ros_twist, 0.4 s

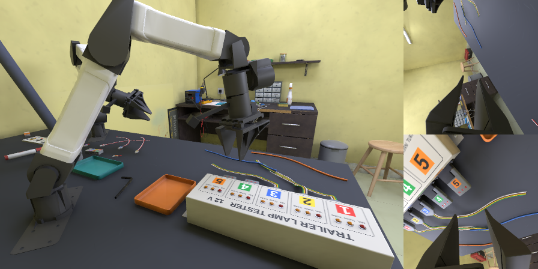R 476 -328 85, 18 -6 -98, -26 96 -10, 49. L 288 -23 143, 87 -28 -40, -29 37 -89, 25. Camera 254 -734 279, 31 91 -30, 95 -33 -2

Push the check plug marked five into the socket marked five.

right_twist: {linear: {x: 0.050, y: 0.055, z: 0.000}, angular: {x: -0.11, y: -0.14, z: -0.69}}
right_gripper: {position: 0.049}
left_twist: {linear: {x: 0.000, y: 0.000, z: 0.000}, angular: {x: 0.00, y: 0.00, z: 0.00}}
left_gripper: {position: 0.025}
